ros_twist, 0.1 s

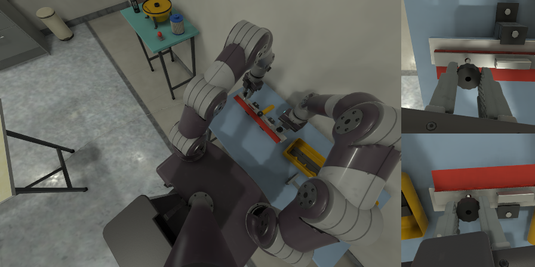R 474 -34 104, -1 0 -100, 3 100 0, 28. L 511 223 113, 0 0 -100, -31 -95 0, 28. Base. Camera -17 42 734, 26 27 -93, 73 -69 0

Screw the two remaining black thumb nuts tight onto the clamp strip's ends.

right_twist: {linear: {x: 0.000, y: 0.000, z: 0.000}, angular: {x: 0.00, y: 0.00, z: 0.00}}
right_gripper: {position: 0.018}
left_twist: {linear: {x: 0.003, y: 0.003, z: -0.018}, angular: {x: -0.08, y: -0.02, z: 0.08}}
left_gripper: {position: 0.018}
cmd_vel: {linear: {x: 0.000, y: 0.000}, angular: {z: 0.00}}
